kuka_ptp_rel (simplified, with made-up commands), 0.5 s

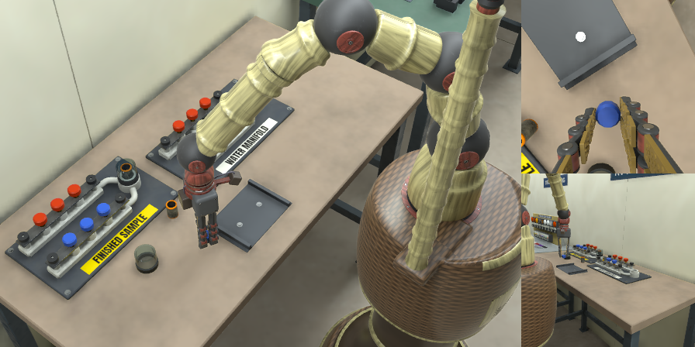R joints -47 16 36 91 0 36 -19, 405 407 950, 0 0 -100, -91 41 0, 30. Torso joints 286. Base. Camera -358 1042 2297, 44 -48 -76, -74 -67 0

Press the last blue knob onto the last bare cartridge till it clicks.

PTP_REL {A1 11.51, A2 -1.75, A3 -1.85, A4 -0.16, A5 0.42, A6 3.70, A7 -15.54}
GRIP(0.5)
